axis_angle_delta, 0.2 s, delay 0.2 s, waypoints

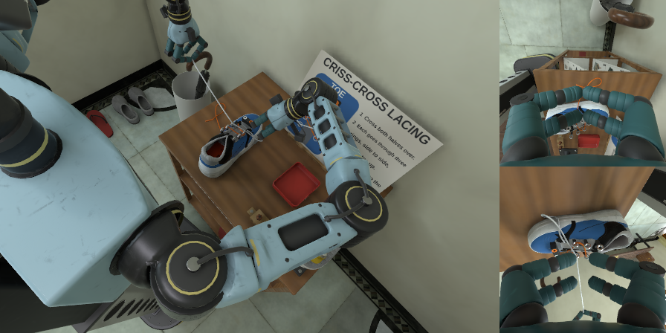R 485 -64 161, -25 50 -83, -96 -1 29, 14, tips 19 -15 109, 19 15 109, -19 15 109, -19 -15 109. L 505 237 208, 0 -6 -100, 99 -13 1, 0, tips 19 7 108, 19 -7 108, -19 -8 109, -19 8 109. Base. Camera 87 -280 820, 38 21 -90, 63 -77 9

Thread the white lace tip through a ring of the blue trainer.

right position: 0.0 0.0 0.0; rotation: -0.99 0.06 0.15 0.4; thumb: 0.0 0.0 0.0; index: 0.0 0.0 0.0; middle: 0.0 0.0 0.0; ring: 0.0 0.0 0.0
left position: 0.6 5.1 4.3; rotation: -0.21 0.98 -0.04 0.5; thumb: 0.0 0.0 0.1; index: 0.0 0.1 -0.1; middle: 0.0 0.2 -0.1; ring: 0.0 -0.2 -0.1
base: 0.0 0.0 0.0
